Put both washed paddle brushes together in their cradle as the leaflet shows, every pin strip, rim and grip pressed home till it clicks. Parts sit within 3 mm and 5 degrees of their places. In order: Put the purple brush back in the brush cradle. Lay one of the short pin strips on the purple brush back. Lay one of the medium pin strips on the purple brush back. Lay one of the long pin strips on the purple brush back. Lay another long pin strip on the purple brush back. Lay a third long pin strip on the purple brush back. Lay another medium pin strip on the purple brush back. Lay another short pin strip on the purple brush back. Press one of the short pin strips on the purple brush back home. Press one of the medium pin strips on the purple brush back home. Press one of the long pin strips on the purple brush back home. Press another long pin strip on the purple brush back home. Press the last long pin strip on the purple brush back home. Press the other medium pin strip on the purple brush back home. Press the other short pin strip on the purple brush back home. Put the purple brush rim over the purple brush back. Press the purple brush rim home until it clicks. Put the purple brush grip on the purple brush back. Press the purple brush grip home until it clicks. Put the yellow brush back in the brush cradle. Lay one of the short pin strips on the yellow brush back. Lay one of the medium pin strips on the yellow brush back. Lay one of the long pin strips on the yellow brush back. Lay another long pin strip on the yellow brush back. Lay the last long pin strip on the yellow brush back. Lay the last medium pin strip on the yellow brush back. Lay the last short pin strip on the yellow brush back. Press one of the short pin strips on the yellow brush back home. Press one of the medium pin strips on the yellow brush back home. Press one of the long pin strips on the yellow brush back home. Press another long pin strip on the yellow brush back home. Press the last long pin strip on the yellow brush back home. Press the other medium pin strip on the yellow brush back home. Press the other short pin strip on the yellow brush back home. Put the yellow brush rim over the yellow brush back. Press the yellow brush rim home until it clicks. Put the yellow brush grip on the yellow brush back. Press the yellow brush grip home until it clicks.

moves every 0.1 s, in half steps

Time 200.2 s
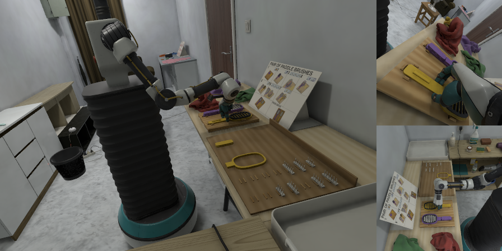C525 R537624518507600501481500598031t515522625i523567625m506569625r490543556l478542551e464574482

Ri500512500r500497504l501497503
Rt500496500i500512500m500505500r500499505l500498504
Ri500508500r500499503l501499506
Rt500501500r500501504l501499505
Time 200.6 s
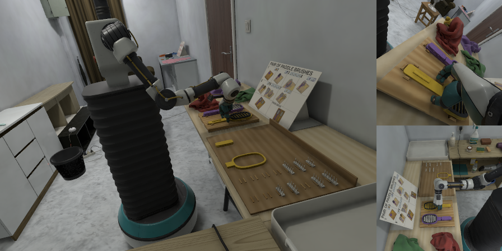C525 R537624518507600501481500598045t515517625i523578625m506576625r490541561l478540555e464574482

Ri501503500
Rr500500503l500500502
Ri501501501
Ri500499501r500500502l500500501
Rr500499501
Ri500498500r500499501
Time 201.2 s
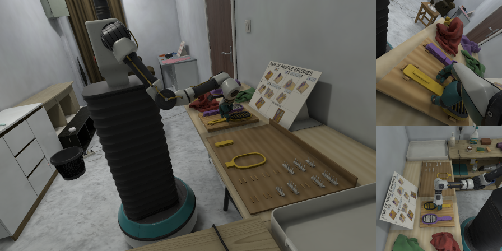C525 R537624518507600501481500598045t515518625i524578626m506576625r490541565l479539560e464574482

R497498500r500499501
R497490500i500498500
R497476500i500498500
R499456502i500498500
R499442502
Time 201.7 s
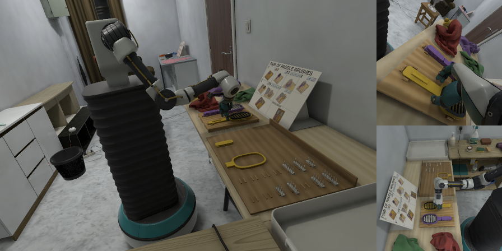C525 R537620518507600501481500598043t515518625i524576626m506576625r490540566l479539560e463574481

R497446500
R497456500
R499472502
R499480502
